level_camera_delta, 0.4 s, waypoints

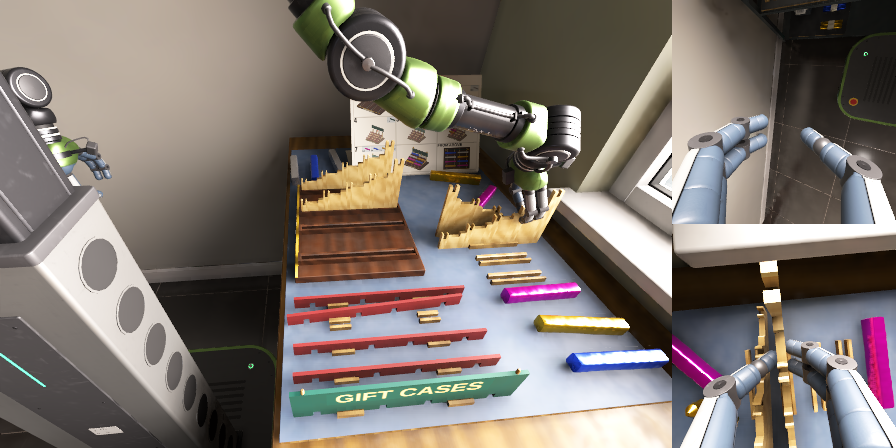R 433 421 551, 35 94 -2, 8 -5 -100, 5, tips 0 -13 146, 12 9 147, -12 9 147. L -589 412 652, 7 90 43, 11 42 -90, 36, tips 0 27 146, 12 -26 147, -12 -26 147. Base. Camera 523, 0 64 77, 100 -1 0

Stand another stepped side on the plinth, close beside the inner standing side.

R500496501500500500495t500534477i500474484m500474485 L500500500500500500501t500500500i500500500m500500500
